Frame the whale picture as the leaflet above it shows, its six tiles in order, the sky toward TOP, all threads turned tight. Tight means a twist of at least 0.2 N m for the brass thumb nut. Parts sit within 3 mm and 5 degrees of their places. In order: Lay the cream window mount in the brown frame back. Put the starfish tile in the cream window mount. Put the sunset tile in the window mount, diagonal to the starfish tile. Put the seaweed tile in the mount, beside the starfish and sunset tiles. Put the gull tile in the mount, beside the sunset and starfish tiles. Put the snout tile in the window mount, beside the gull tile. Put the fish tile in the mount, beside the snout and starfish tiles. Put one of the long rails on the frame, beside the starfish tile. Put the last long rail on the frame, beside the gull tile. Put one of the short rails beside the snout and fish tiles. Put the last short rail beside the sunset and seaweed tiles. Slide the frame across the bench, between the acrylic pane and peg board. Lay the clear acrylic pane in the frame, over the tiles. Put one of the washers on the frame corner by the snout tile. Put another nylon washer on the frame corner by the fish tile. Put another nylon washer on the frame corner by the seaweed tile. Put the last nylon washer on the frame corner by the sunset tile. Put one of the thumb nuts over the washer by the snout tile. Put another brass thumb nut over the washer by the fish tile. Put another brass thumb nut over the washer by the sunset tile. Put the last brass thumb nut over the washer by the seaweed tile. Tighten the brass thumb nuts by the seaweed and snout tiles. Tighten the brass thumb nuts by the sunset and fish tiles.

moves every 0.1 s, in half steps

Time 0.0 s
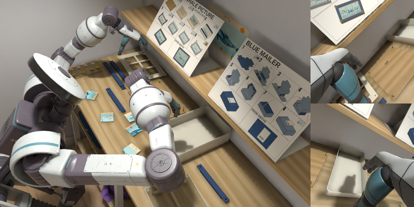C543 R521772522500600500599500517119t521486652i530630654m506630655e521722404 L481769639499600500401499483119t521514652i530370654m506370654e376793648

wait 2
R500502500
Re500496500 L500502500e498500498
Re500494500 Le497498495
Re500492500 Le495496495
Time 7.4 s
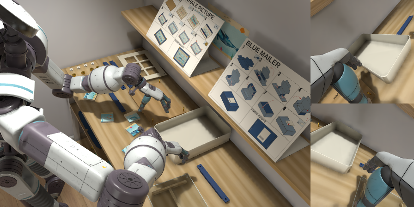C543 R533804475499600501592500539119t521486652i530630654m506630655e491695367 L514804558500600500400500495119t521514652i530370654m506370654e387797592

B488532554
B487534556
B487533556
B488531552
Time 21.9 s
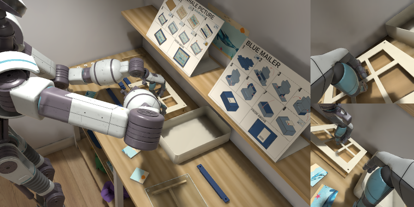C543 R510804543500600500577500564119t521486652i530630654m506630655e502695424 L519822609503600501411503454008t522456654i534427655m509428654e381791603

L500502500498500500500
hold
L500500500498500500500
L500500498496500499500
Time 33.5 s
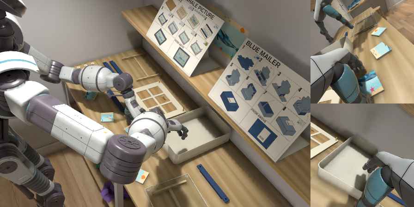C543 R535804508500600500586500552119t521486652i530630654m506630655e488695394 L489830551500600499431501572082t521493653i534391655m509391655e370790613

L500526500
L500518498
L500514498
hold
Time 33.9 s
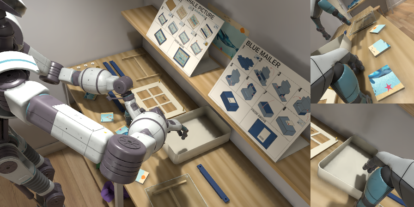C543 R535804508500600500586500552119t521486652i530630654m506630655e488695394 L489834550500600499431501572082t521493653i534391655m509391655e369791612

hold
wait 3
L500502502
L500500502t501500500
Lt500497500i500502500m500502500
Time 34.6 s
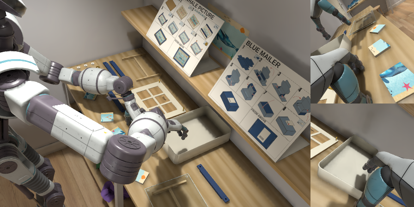C543 R535804508500600500586500552119t521486652i530630654m506630655e488695394 L489834551500600499431500572082t521493653i534391655m509391655e369791612

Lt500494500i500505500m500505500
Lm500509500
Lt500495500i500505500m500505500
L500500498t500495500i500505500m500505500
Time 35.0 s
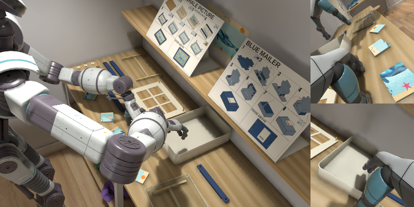C543 R535804508500600500586500552119t521486652i530630654m506630655e488695394 L489834551500600499431500572071t521489653i534396655m509398655e369791612

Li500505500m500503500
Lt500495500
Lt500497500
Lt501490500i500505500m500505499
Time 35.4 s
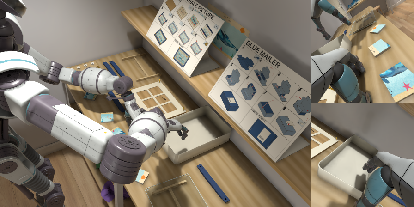C543 R535804508500600500586500552119t521486652i530630654m506630655e488695394 L489834551500600499431501572063t521484653i534401655m509401655e369791612

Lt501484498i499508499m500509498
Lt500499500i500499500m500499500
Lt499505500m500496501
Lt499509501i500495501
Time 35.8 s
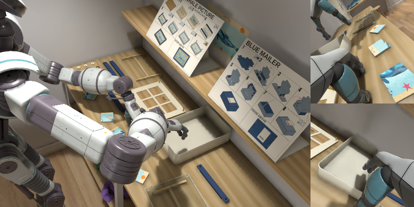C543 R535804508500600500586500552119t521486652i530630654m506630655e488695394 L489834550500600499431501572055t522478653i534403654m509403654e369791612

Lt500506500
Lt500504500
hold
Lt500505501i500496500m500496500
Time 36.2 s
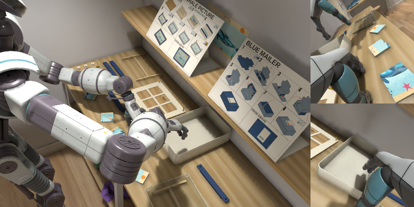C543 R535804508500600500586500552119t521486652i530630654m506630655e488695394 L489834551500600499431501572063t521484653i533401655m509401655e369791612

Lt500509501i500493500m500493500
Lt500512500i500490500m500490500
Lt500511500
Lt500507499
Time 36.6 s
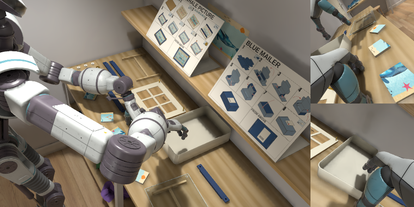C543 R535804508500600500586500552119t521486652i530630654m506630655e488695394 L489834551500600499431501572083t521495654i533392655m509392655e369791612

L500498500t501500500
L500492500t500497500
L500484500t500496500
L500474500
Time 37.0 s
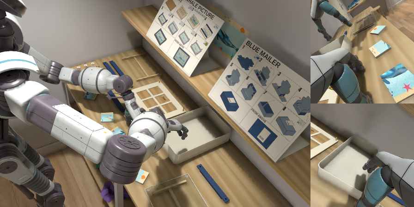C543 R535804508500600500586500552119t521486652i530630654m506630655e488695394 L489831551500600499431501572083t521494653i533391655m509391655e369791612

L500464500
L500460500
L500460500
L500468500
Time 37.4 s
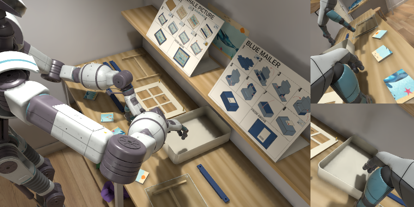C543 R535804508500600500586500552119t521486652i530630654m506630655e488695394 L489823550500600499431501572082t521493653i533391655m509391655e371789614

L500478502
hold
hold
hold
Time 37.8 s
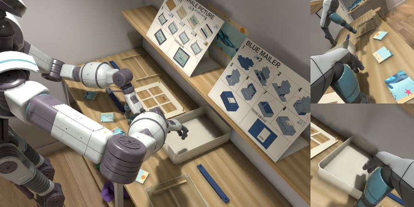C543 R535804508500600500586500552119t521486652i530630654m506630655e488695394 L489821551500600499430501572082t521493653i533391655m509391655e372788614

L487496496
L471494489
L447496481500498500500
L429500474
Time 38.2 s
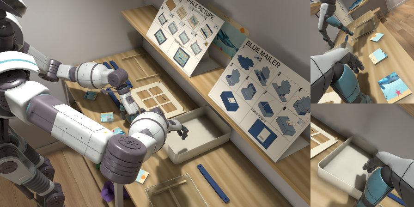C543 R535804508500600500586500552119t521486652i530630654m506630655e488695394 L483820549500600499430501571082t521493653i533391655m509391655e367790615

L420508470500498500500
L424514471500498500500
L441516476
L462514485
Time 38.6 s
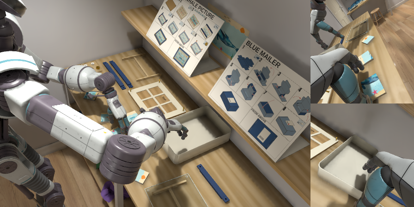C543 R535804508500600500586500552119t521486652i530630654m506630655e488695394 L466823542501600499429501570082t521493653i533391655m509391655e354793615

L483508493
hold
hold
L500508502
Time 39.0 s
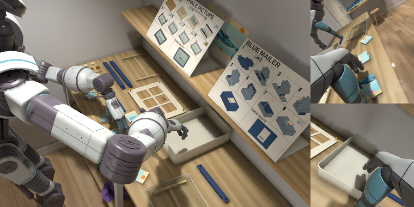C543 R535804508500600500586500552119t521486652i530630654m506630655e488695394 L465824542500600499429501571082t521493653i533391655m509391655e352793615

R500500500 L500518502500498500500
L500530502
L502534502
L502532502
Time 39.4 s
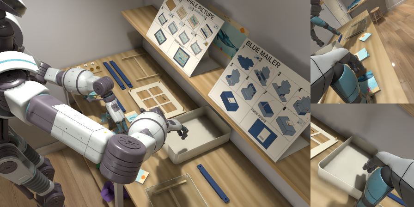C543 R535804508500600500586500552119t521486652i530630654m506630655e488695394 L465830542500600499429501570082t521493653i533391655m509391655e351794614

L502528502
L500520500
L500514500
hold
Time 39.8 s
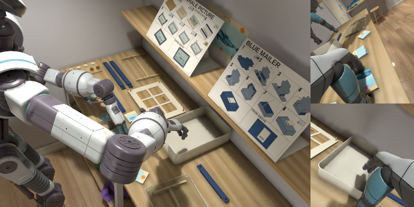C543 R535804508500600500586500552119t521486652i530630654m506630655e488695394 L465833543500600499429501570082t521493653i533391655m509391655e349794614

L500502500498500502500
hold
L500502500500500500500t501497500i500502500m500504500
Lt501493500i500505500m500507500
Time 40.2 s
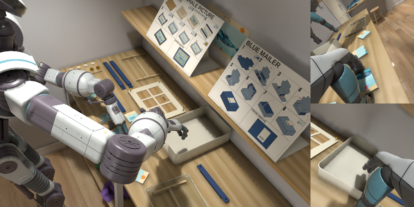C543 R535804508500600500586500552119t521486652i530630654m506630655e488695394 L465834542499600499429501570081t521493653i533392655m509392655e350794614

Lt500490500i500508500m500510500
Lt500495500i500509500m500505500
Lt500495500i500503500m500504500
Lt501500500i500499500m500501500
Lt501493500i500501499m500504499
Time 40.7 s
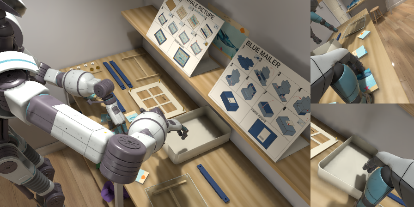C543 R535804508500600500586500552119t521486652i530630654m506630655e488695394 L465834542499600499429500570069t521488653i533399655m509399655e350794614

Lt501486499i500505499m500506498
Lt501481498i500508499m500509498
Lt501482499
Lt501481499i499509500m499510499
hold
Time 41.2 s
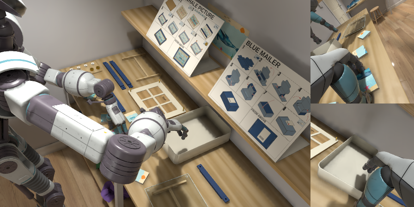C543 R535804508500600500586500552119t521486652i530630654m506630655e488695394 L465834543499600499429500570065t522486653i534400654m509401654e350794614

Lt500481498
Lt500482498
Lt500483498i500508499m500509498
L500498500t500484498i500507499m500508498
L500494500t500485499
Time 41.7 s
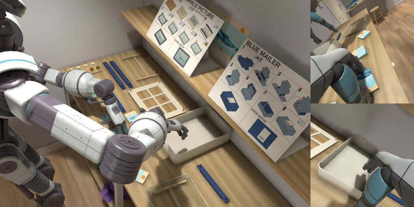C543 R535804508500600500586500552119t521486652i530630654m506630655e488695394 L465833542499600499429500570065t521486653i533401655m509401655e350794614

L500484500t500486499i500506500m500507499
L500472500e504500499
L500468500
L500472500
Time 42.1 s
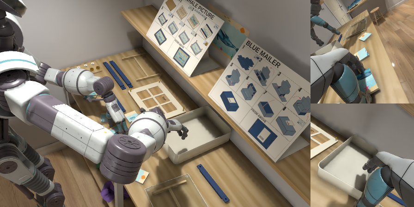C543 R535804508500600500586500552119t521486652i530630654m506630655e488695394 L465829542500600498429501570065t521486653i534401655m509401655e350794614

L500482500
L500492500t501486499
hold
hold
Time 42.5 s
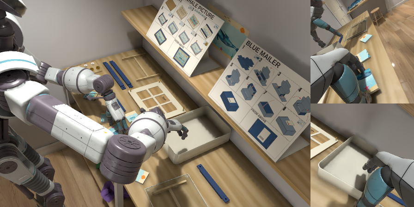C543 R535804508500600500586500552119t521486652i530630654m506630655e488695394 L465826542500600499429501570065t521486653i534401655m509401655e351794614

hold
L508496512500494500500
L516488523500486498500
L529480542500474498500
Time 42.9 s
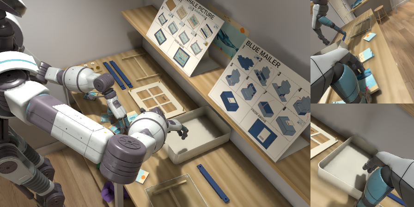C543 R535804508500600500586500552119t521486652i530630654m506630655e488695394 L468825546500600499424501565065t521486653i534401655m509401655e351794614

L541476558500464498500
L555472579503454496500
L564472590503446496500
L568476597503442496500
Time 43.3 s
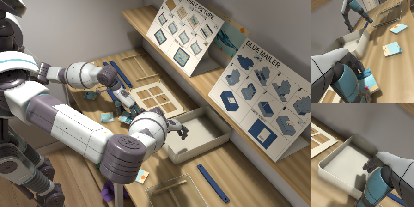C543 R535804509500600500586500552119t521486652i530630654m506630655e488695394 L480819563502600500406502535065t521486653i534401655m509401655e353795613

L572486602505440495500
L574496602507440495500
L574506602507438497500
L572514600507440497500
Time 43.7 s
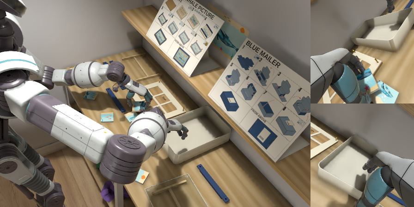C543 R535804508500600500586500552119t521486652i530630654m506630655e488695394 L495819584503600504400503491065t521486653i534401655m509401655e360797607

L569522595507442497500
L560526586507448497500
L551524570507458497500
L538520549506470499500
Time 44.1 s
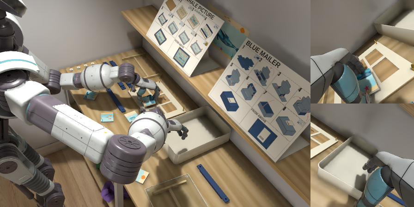C543 R535804508500600500586500552119t521486652i530630654m506630655e488695394 L507824601502600508409505458065t521486653i534401655m509401655e370797599

L525514533506480499500
L511506516504490499500
L503502507
hold
hold
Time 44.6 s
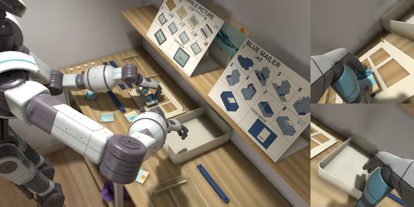C543 R535804508500600500586500552119t521486652i530630654m506630655e488695394 L509825604502600510412506452065t521486653i534401655m509401655e374797597

L501506496502500500500e498498510
L503512494e499494518
L503516496502500500500e499492520
L500514498e497492518
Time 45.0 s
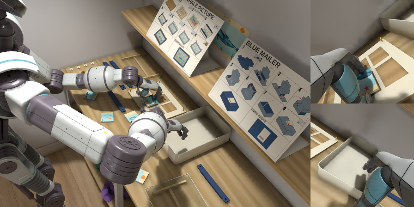C543 R535804508500600500586500552119t521486652i530630654m506630655e488696394 L510827604501599511412506452065t521486653i534401655m509401655e374796600

L500512498e496496511
L500510500
L498504498
L499502496
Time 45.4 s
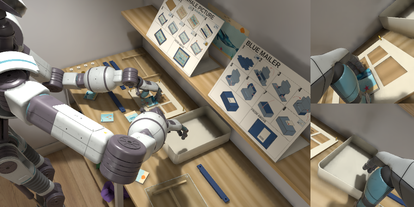C543 R535804508500600500586500552119t521486652i530630654m506630655e488696394 L510829604501599511412506453065t521486653i534401655m509401655e373796601

L499502494
L499502494
hold
Lt502487499i499506499
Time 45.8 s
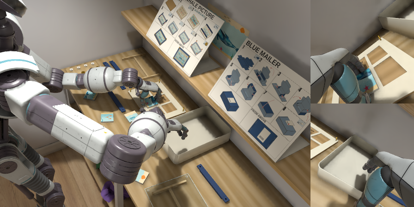C543 R535804509500600500586500552119t521486652i530630654m506630655e488696394 L510829603501599511412506452065t521486653i534401655m509401655e373796600

hold
L498500500500500498500
hold
L500502500t502485499
